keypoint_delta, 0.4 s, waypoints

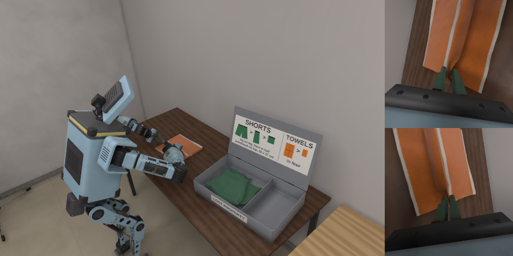R -198 1203 1583, 28 68 67, 54 -69 48, 7. L -359 1207 1767, 69 69 21, -54 69 -48, 15. Base. Camera 1267, -5 53 85, 100 9 0

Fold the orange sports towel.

R494506496503501499508494502 L496506497506493506498502499 B500500500
